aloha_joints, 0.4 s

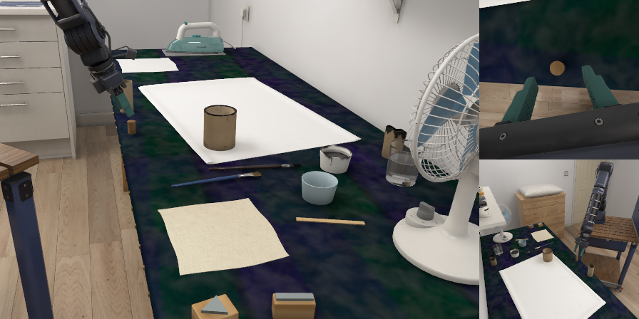R joints -90 36 -8 116 -37 8 61, 257 621 839, 20 35 -92, 86 -51 0, 60. Camera 1089 -324 1269, -40 81 -43, 89 46 4
[-1.575, 0.629, -0.145, 2.026, -0.649, 0.142, 1.064, 0.55]

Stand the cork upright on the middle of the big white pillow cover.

[-1.613, 0.664, -0.179, 2.013, -0.651, 0.112, 1.083, 0.55]
